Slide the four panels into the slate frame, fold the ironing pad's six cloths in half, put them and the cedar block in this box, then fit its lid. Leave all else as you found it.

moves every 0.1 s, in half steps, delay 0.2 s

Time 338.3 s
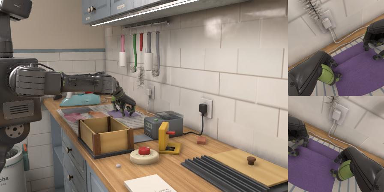C510 R473593645491597524592499540016t516525625i515568625m506544572r490540566l478540559e453538547 L460594677510597477409500460014t516473624i515431625m507457574r490459566l478461559e373544632

R499508496t501518495i502485496m500500497r500500497l501500498 L495510497t501485496i503517496m500500497r500500497l501500497
Rt501518495i502486496r500500497 Lt501485496i502516496m500500497r500500497l501499497
Rt500508498i501495499m500500497r500500497l501500498 Lt500489497m500500497r500500497
Rt499500501i500501501m500500497r500500497l500500498 Lt499496500i500502500m500500497r500500497l501499498
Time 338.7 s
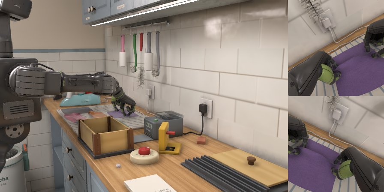C510 R473593645491597523592499540000t516538622i517557623m506544570r490540564l479540557e453538547 L459594677510597477409499460000t517463621i517445622m507457571r490459563l479460557e373545632

Rt499498501i499502501m500500497r500500497l500500498 Lt499499501i500499501m500500497l500500498
Rt499498501i499503501m500500497r500500497l500500498 Lt499500501i500498501m500500497r500500497l500500498
Rt499497501r500501498l500501498 Lt498501501i499498501m500500497l500500498
Ri499504501m500500501r500501500l500501500 Lt498502501i499497501r500499499
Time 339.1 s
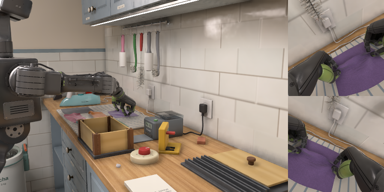C510 R473593645491597523592499540000t516538622i516557623m506544566r490540560l479540554e453538547 L459594677510597477409499460000t517463622i517444623m507456568r490459560l479460554e373545632

Rt499496502i499504502m500500502l500500501 Lt498503501i499497501m500499500l500499500
Rt499495502i499506502m500500505r500500506l500499504 Lt498504502i499495502m500500505r500500506l500501504
R499506496t499498501i499503501m500500507l500498505 Lt499501501i500498501m499500508r500501507l500502506
Rt500506499i501496499m500500504r500500502l501499502 Lt500494499i501505499m499500504r500500504l500501503
